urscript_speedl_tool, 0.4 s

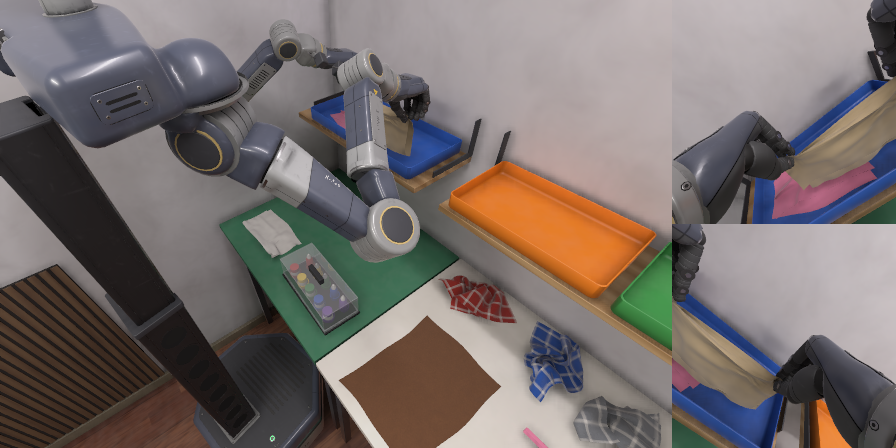R 151 392 782, 25 93 26, 67 -36 65, 0, tips 14 35 125, 17 50 125, 4 47 125, -12 47 121, -27 49 109. L 31 389 947, 31 93 18, -81 36 -46, 0, tips 14 -36 125, 23 -47 125, 4 -48 126, -13 -48 122, -28 -49 109. Base. Camera 915, -4 69 72, 100 6 0

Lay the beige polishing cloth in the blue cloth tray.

speedl(in_tool([-0.006, 0.006, 0.064, 0.03, 0.00, 0.00]), a=5) # right
rq_move(254) # right
set_thumb([0.000, 0.000, 0.000]) # right
set_index([0.000, 0.000, 0.000]) # right
set_middle([0.000, 0.000, 0.000]) # right
set_ring([0.000, 0.000, 0.000]) # right
set_little([0.000, 0.000, 0.000]) # right
speedl(in_tool([-0.002, -0.010, 0.057, -0.04, 0.00, 0.00]), a=5) # left
rq_move(255) # left
set_thumb([0.000, 0.000, 0.000]) # left
set_index([0.000, 0.000, 0.000]) # left
set_middle([0.000, 0.000, 0.000]) # left
set_ring([0.000, 0.000, 0.000]) # left
set_little([0.000, 0.000, 0.000]) # left
set_base([0.000, 0.000, 0.000])
